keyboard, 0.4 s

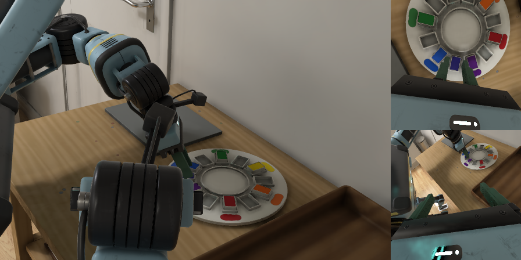R -46 386 490, -7 60 80, 100 2 7, 110. L 18 608 890, 42 91 3, 5 1 -100, 30. Base. Camera 1474, 3 50 86, 100 -6 0

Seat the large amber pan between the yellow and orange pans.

L> a19 r22 w56 e7
